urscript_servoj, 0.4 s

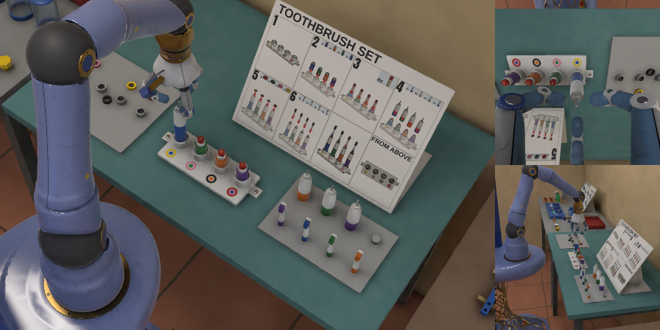R joints -35 14 -25 112 8 55 -54, 448 88 1001, 0 0 -100, 51 86 0, 38, tips 0 -27 132, 23 13 133, -24 13 133. Torso joints 529. Base. Camera -285 -560 2186, 48 31 -82, 58 -81 4
servoj([-0.6077, 0.2520, -0.4414, 1.9531, 0.1319, 0.9659, -0.9378])
rq_move(187)
set_thumb([0.000, -0.027, 0.132])
set_index([0.023, 0.013, 0.133])
set_middle([-0.024, 0.013, 0.133])
set_torso([0.529])
set_base([0.000, 0.000, 0.0000])

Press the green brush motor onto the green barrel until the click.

servoj([-0.5048, 0.2233, -0.4778, 1.9164, 0.1183, 1.0366, -1.0641])
rq_move(186)
set_middle([-0.023, 0.013, 0.133])
